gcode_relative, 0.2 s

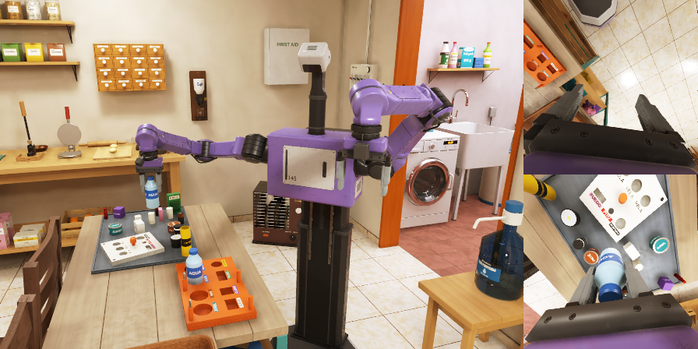R 319 -572 1041, 0 0 -100, 50 -87 0, 48. L 519 273 1231, 0 0 -100, 0 100 0, 94. Base. Camera 1445 456 1534, -86 -42 -29, -44 90 0

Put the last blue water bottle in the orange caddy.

T1 G91 G1 X24.9 Y41.2 Z1.4 A0.0 B0.0 C0.0 S45.3
